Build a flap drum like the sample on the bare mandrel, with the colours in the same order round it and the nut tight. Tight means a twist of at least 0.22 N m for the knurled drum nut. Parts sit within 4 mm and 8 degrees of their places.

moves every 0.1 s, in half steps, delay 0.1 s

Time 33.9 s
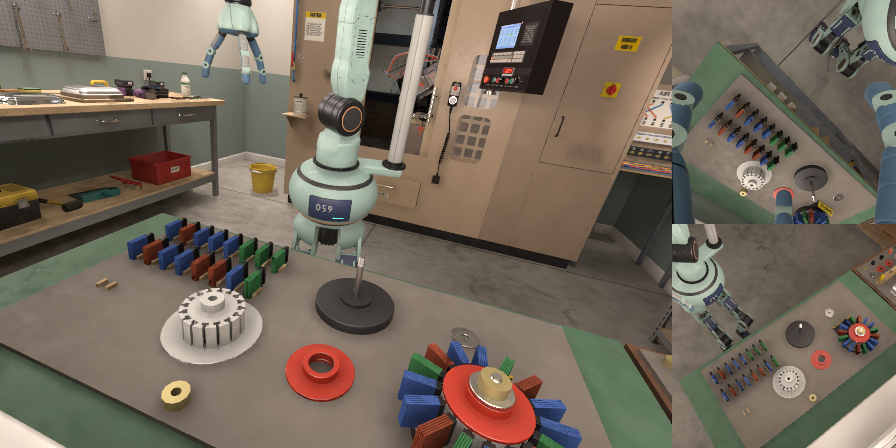C524 R438506479499600500600501493142t500418647i571541647m429541647e509434530

hold
B503500494
B512498480
B523496462
B532494447
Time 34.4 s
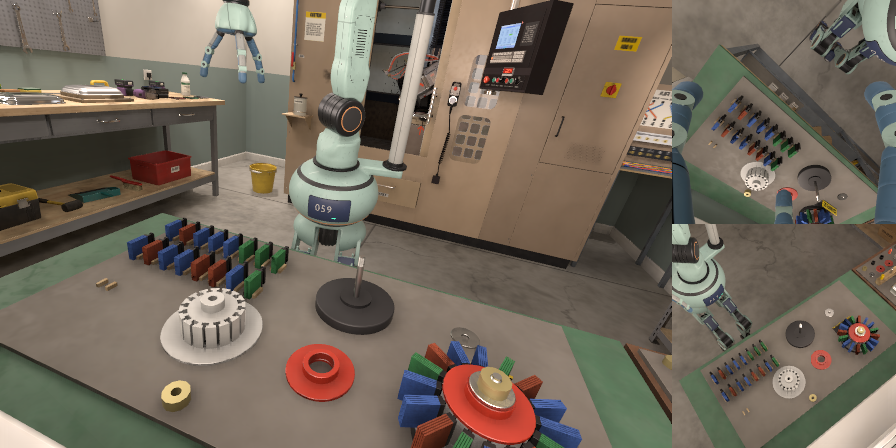C524 R434505480499600499599501487142t500418647i571541647m429541647e507434525

B537493440
B537493439
B533493446
B524495460
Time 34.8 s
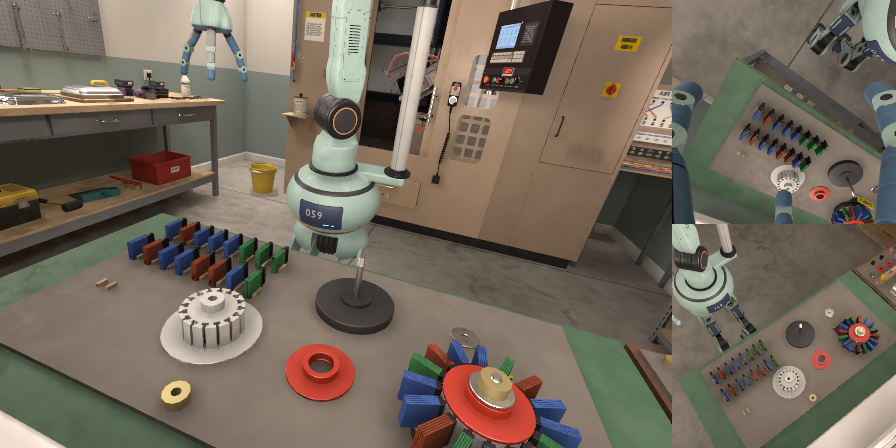C524 R421506476499600500595501470142t500418647i571541647m429541647e501434510

B514497477
hold
hold
hold
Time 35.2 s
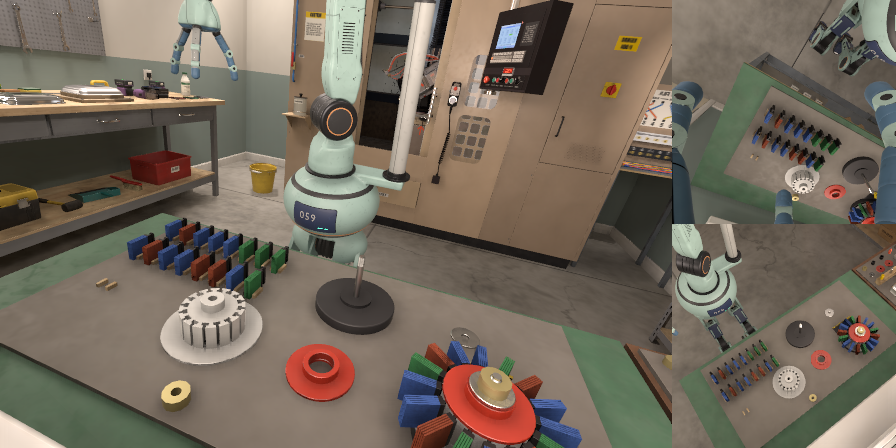C524 R418506477499600500594501466142t500418647i571541647m429541647e499434506

hold
hold
hold
hold
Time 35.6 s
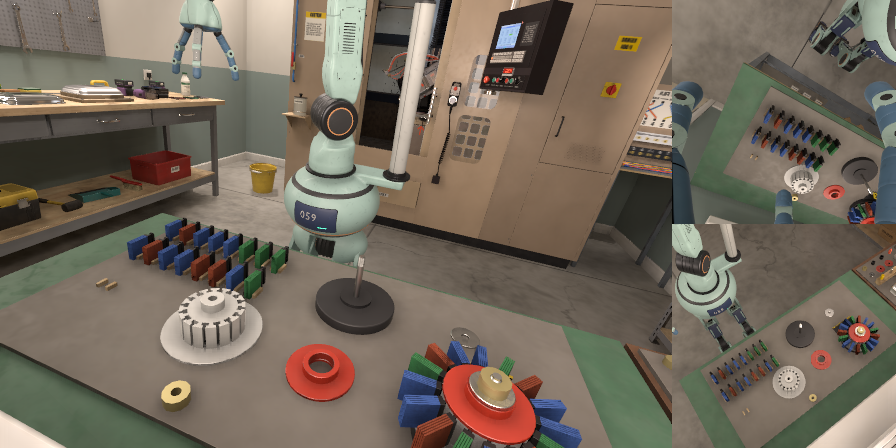C524 R418506477499600500594501466142t500418647i571541647m429541647e499434507

R513510479t500505500i495497500m505497500
R528522454t500512500i490494500m510494500
R547534431i490494500m510494500
R565542417t500510499i491495499m509495499
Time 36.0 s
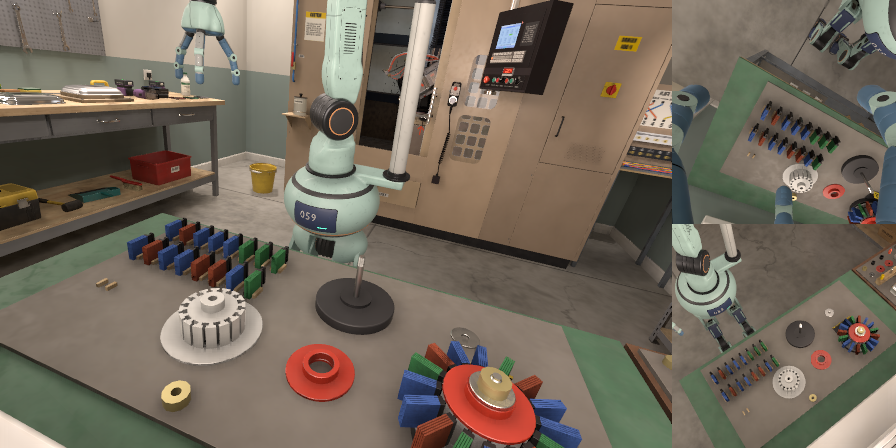C524 R424510468499600500594501466127t500428647i562536647m438536647e500434508

R575544410t500506500i497498500m503498500
R580546410t500505500i496498500m504498500
R583548413t500498501i495497501m505497501
R588548412499498499500t500509502i479488500m521488500
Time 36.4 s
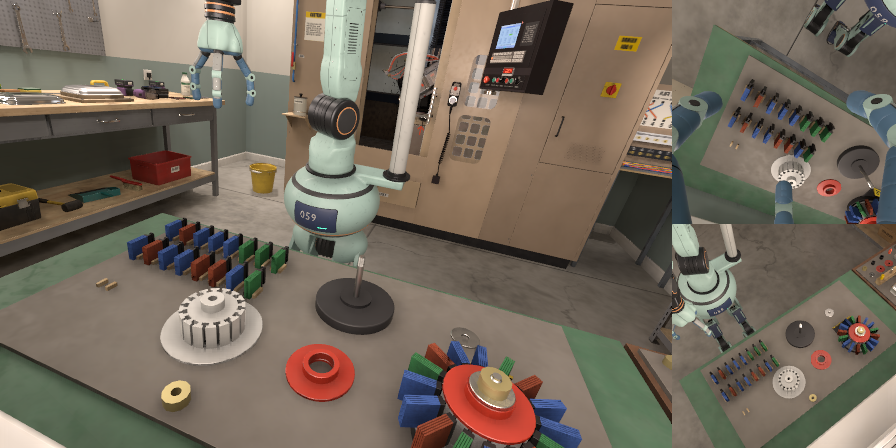C524 R440520449499600501594501466114t500434647i556532647m444532647e499434509

R589546414t500502500i499499500m501499500
R587546418t500506500i495497500m505497500
R589546419t500498498i509505499m491505499
R590548421t500498499
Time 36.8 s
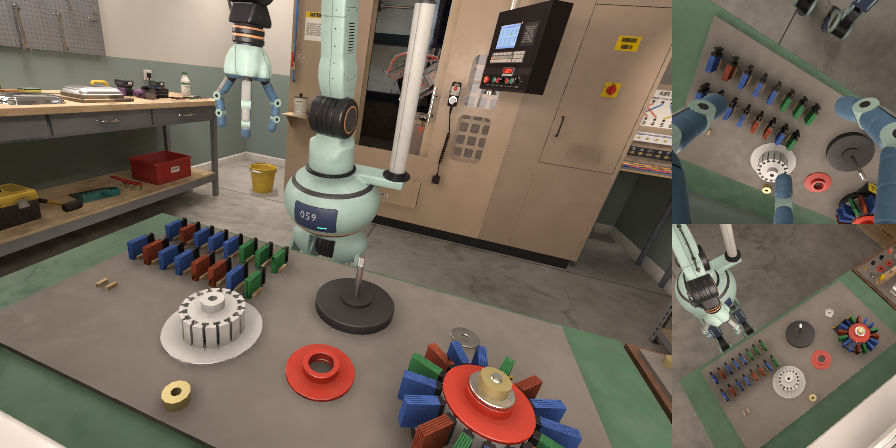C524 R457529433499600501594502467100t500439648i549528648m451528648e495434505

R590548421
R591548422
R589546425i501501500m499501500
R591548425
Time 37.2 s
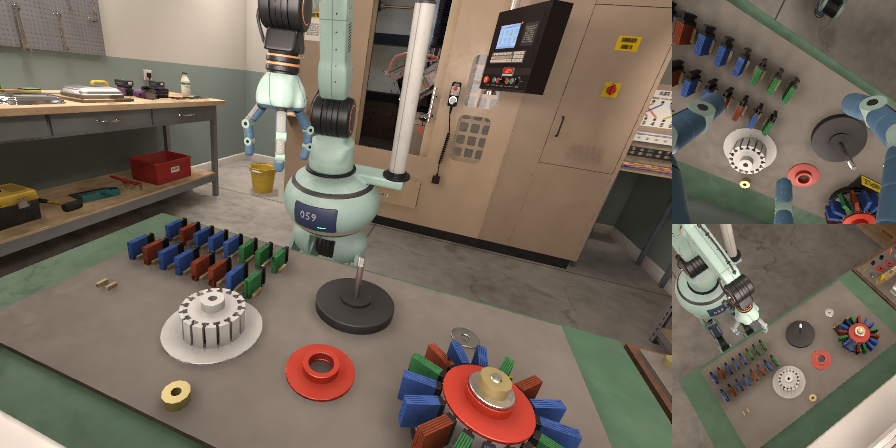C524 R477539416499600501594501467110t500436647i554531647m446531647e492437494

R587548426
R586548428
R586548428
R584546429
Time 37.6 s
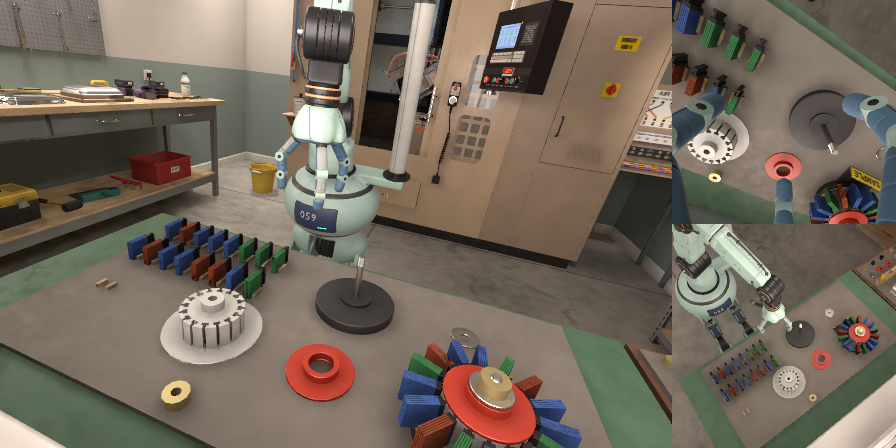C524 R495549400499600500594501467110t500436647i555532647m445532647e495443478

R583546430499498499500
R573542437
R552532453
R531520471
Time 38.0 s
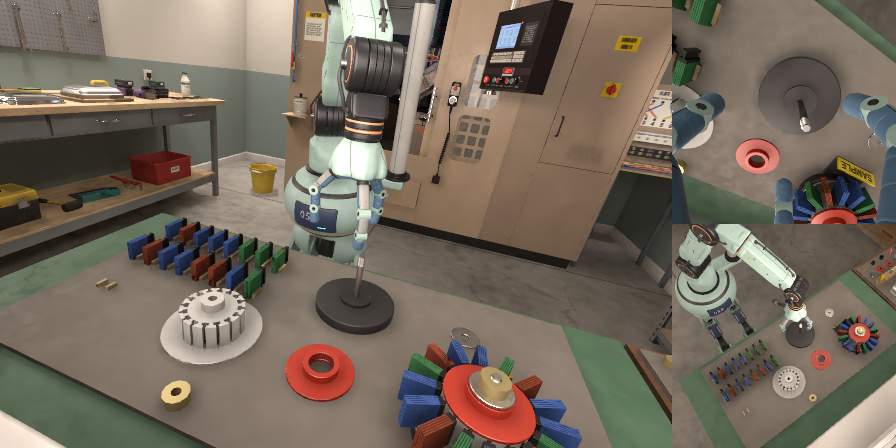C524 R512558386499600501595501468110t500436647i555532647m445532647e501452462

R513508488
hold
hold
hold
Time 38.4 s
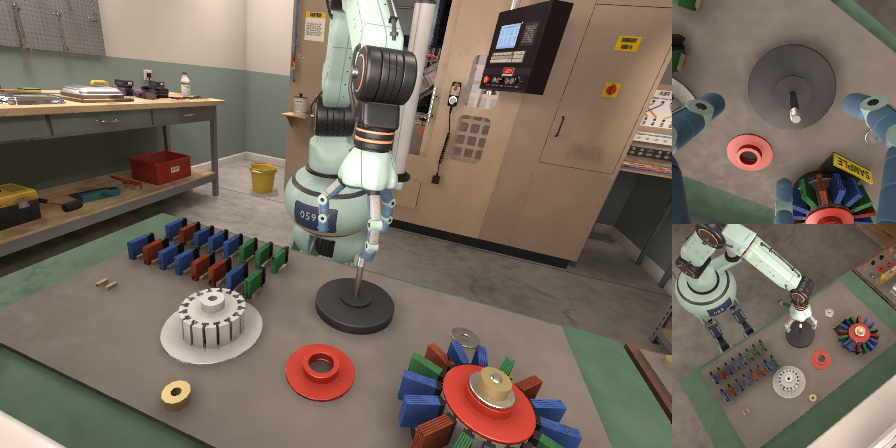C524 R515560384500600500595500468110t500436647i555532647m445532647e503455459

R476508489
R450514479
R422522467
R401528459
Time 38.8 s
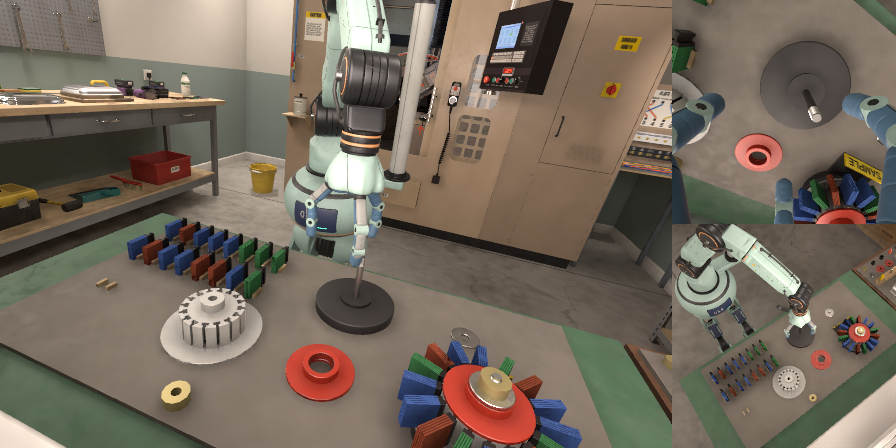C524 R508562381500600500595500468110t500436647i555532647m445532647e501457457

R391532454
R391530454500500500500
R391530457
R391530457
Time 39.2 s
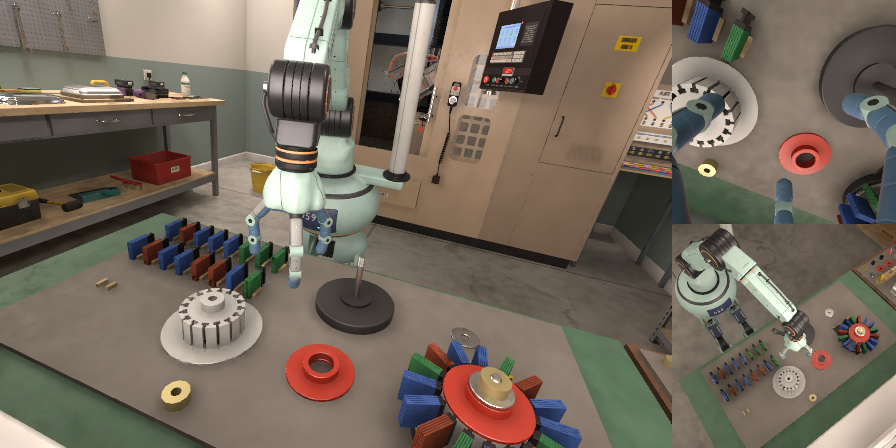C524 R484568371500600501595500468110t500436647i555532647m445532647e492465449

R395530456
R404528459
R432520471
R461510485
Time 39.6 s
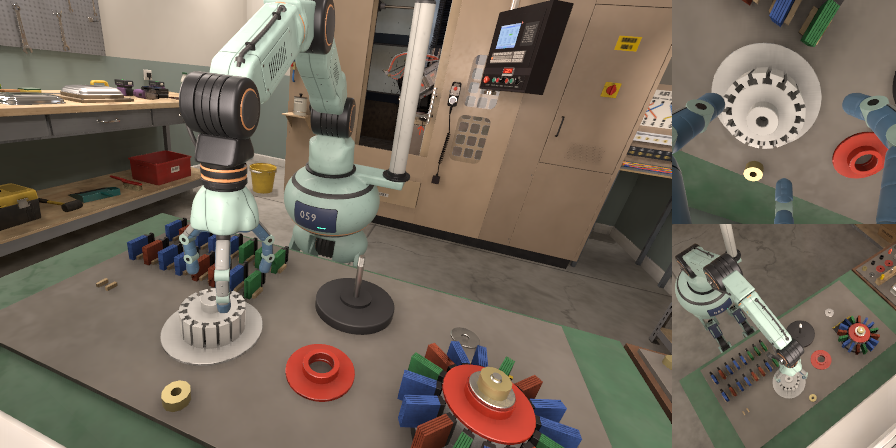C524 R463575362500600501595500468110t500436647i555532647m445532647e482478441

R483504494
hold
hold
hold
hold
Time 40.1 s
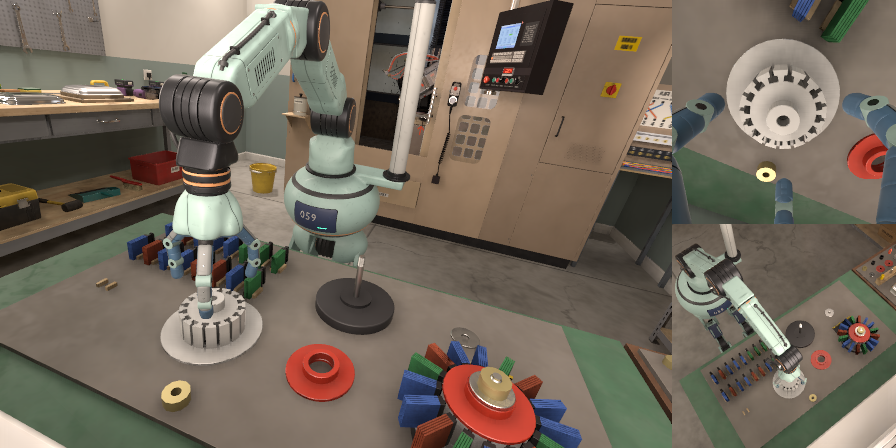C524 R459575361500600500595500468110t500436647i555532647m445532647e479482439

R500520500
R499540501499498499500
R497552503
R499550501500500500500t500506500i496498500m504498500
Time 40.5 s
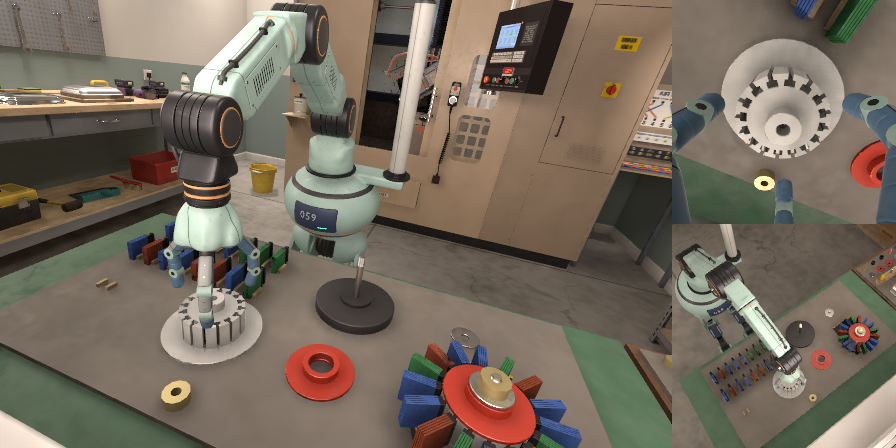C524 R459582361500600500595500469110t500436647i555532647m445532647e479484438

R500542500
R500530500i496498500m504498500
Ri496497500m504497500
R500504500t500501500i496497500m504497500
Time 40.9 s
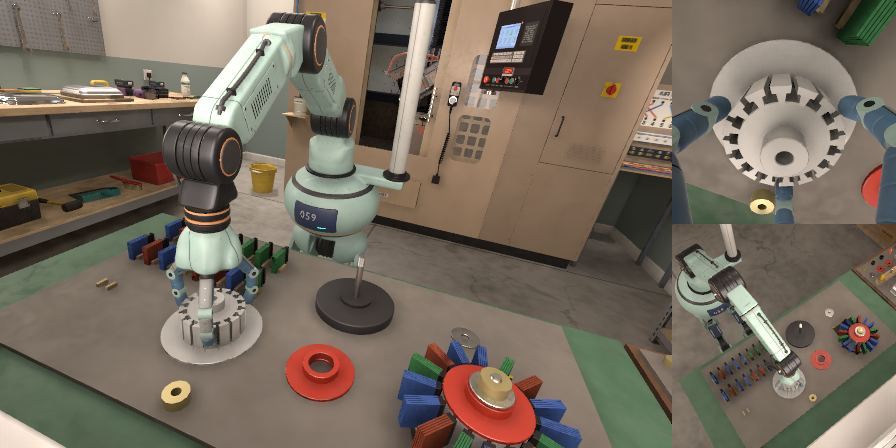C524 R459589361500600500595500469101t500442647i551530647m449530647e478487437

Rt500501500i496497500m504497500
R500500500t500503500i500501500m504498500
Rt500504500i500501500m500501500
Rt500505500i491495500m508496500
Rt500518499i473484496m525485496
Rt500531495i459476488m541476488
Rt500535493i456474485m544474485
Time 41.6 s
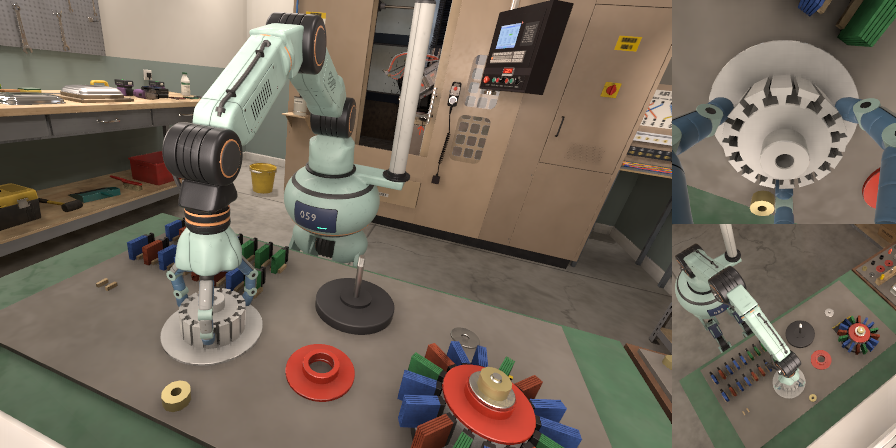C524 R459589361500600500595500469094t500444647i548528647m453527647e478488436

hold
R500498500
R500488500
R500472500
R508438503
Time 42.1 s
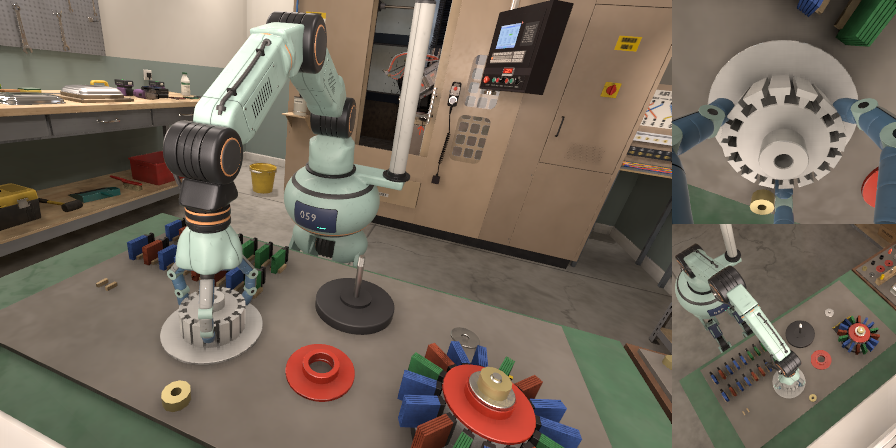C524 R459587361500600500595500469092t500445646i547527647m453527647e478486437

R525410509
R556410521
R583428532
R601438540
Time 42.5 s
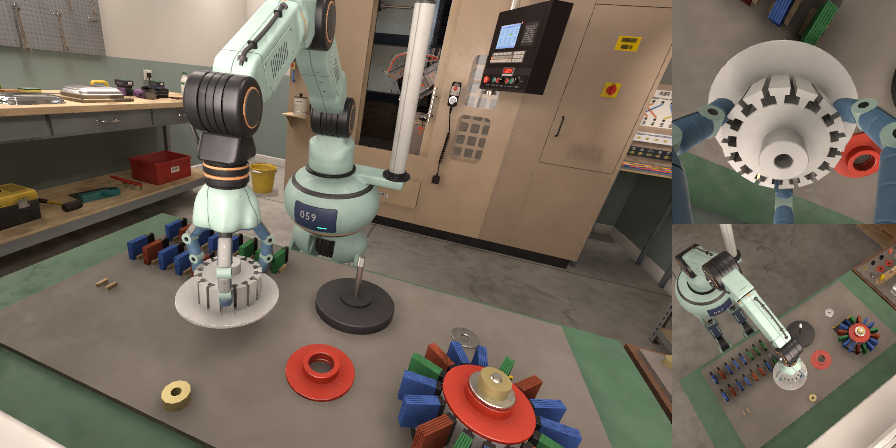C524 R468572365500600500595500469092t500445646i547527647m453527647e482477442

R605444541
R608446541
R611452542
R613462544501498499500
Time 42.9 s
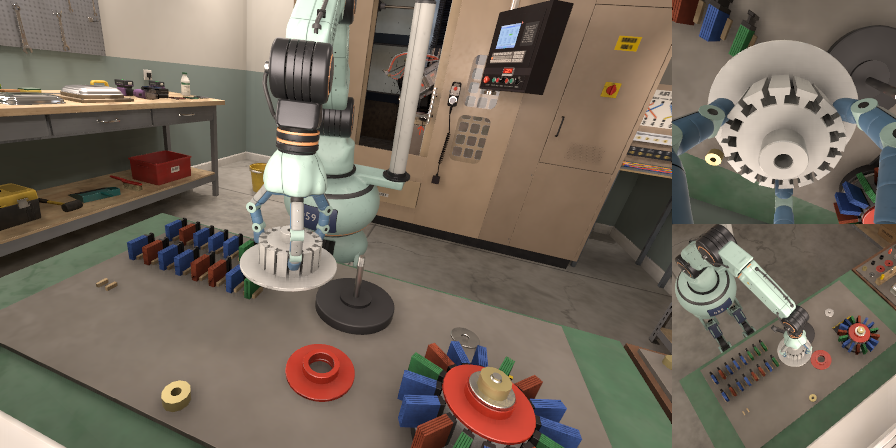C524 R493559374500600499595500469092t500445646i547527647m453527647e495460454

R612476543
R606488540
R587498534
R553506521
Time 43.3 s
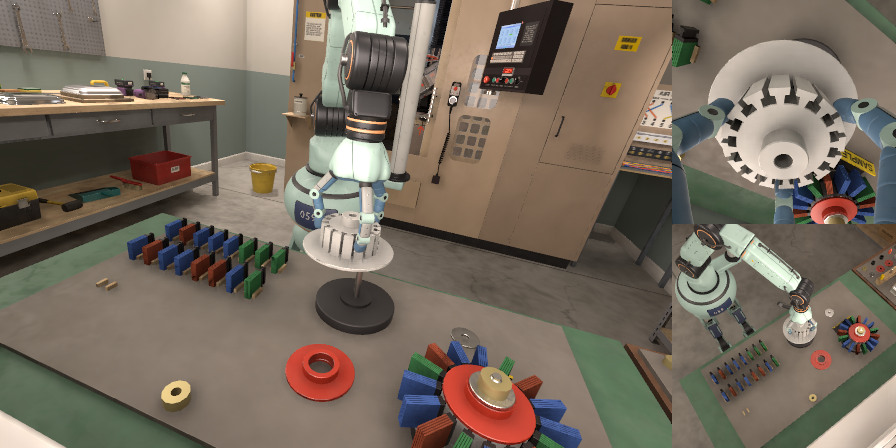C524 R514556382500600500595500469092t500445646i547527647m454527647e501455459

R521510508
R503508500
hold
Ri456476485
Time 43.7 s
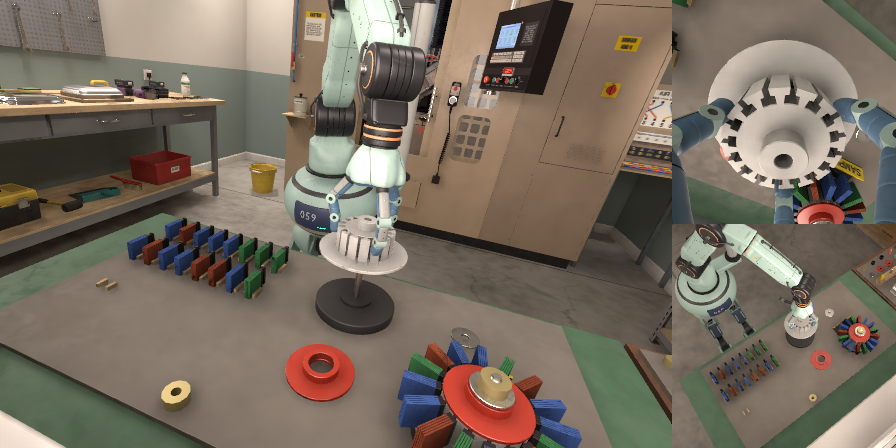C524 R518559384500600500595500469092t500445646i547527647m454527647e504455459

hold
hold
R501502501
R501508501500502500500
R501510501
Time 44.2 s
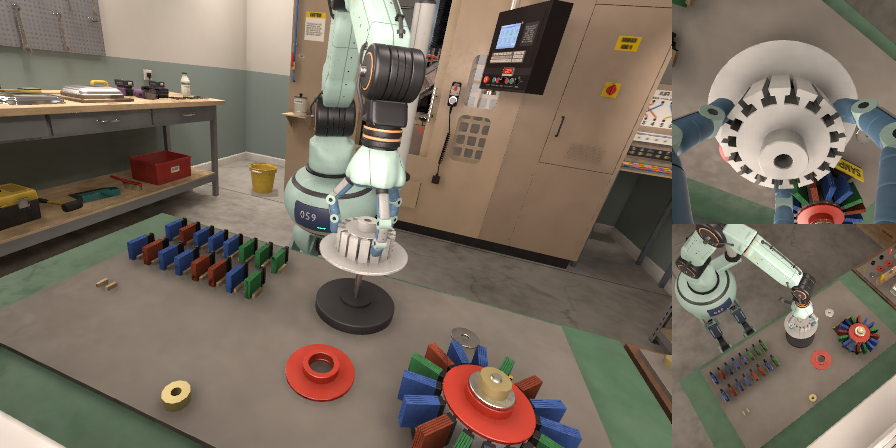C524 R518560384501600500595499469092t500445646i547527647m453527647e504455459

R500510500
R500510500
R500510500
hold
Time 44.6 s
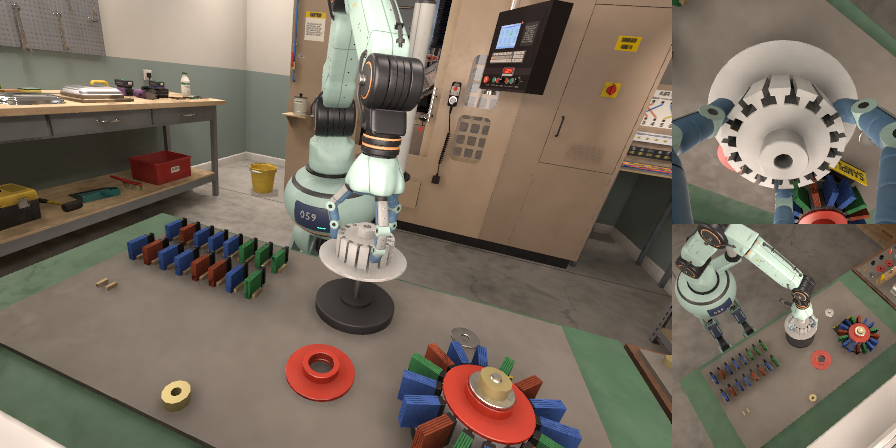C524 R519563384501600500595499469092t500445646i547527647m453527647e504456457

hold
hold
hold
R499514501
R499530501
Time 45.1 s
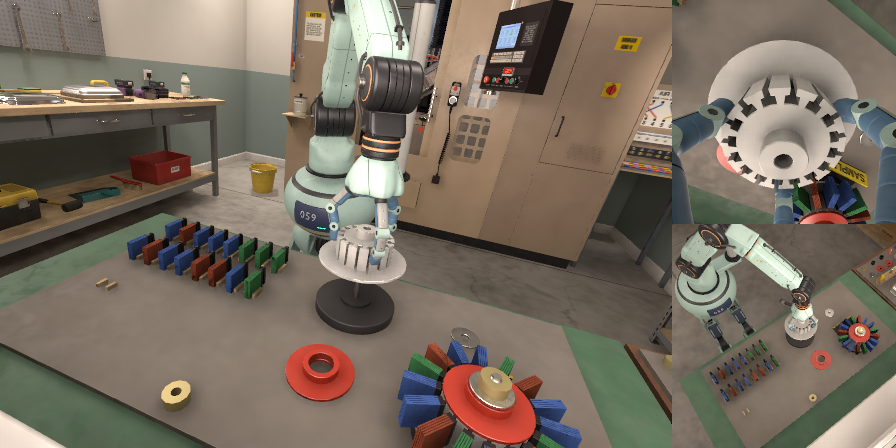C524 R519563384501600500595499468092t500445646i547527647m453527647e504456457

R500544500
R500550500
R500552500
R500548500
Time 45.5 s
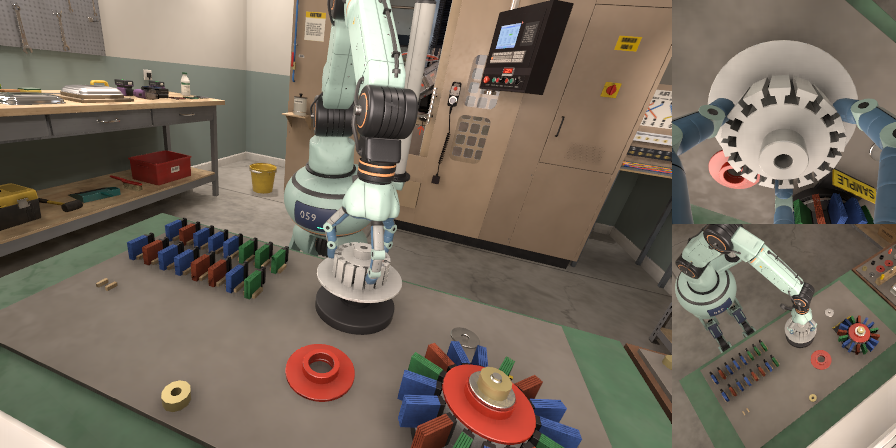C524 R518575384501600500595500469092t500445646i547527647m453527647e505461452

R500540500
R500528500
R500516500
R499510501t500526496i466482491m534480491
